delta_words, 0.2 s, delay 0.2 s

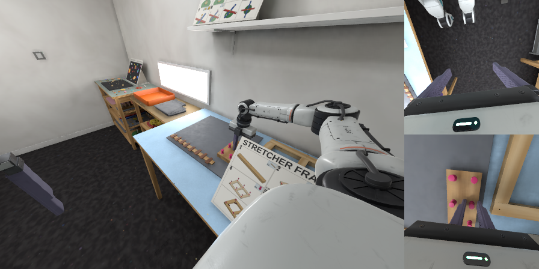R 201 507 572, 0 100 0, 68 0 -73, 32. L -331 265 84, 0 100 0, -71 0 -71, 128. Base. Head -45 35. Camera 1352, 0 57 82, 100 0 0

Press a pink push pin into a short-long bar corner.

R right 0 close 32 L right 0 B500500500 E500500
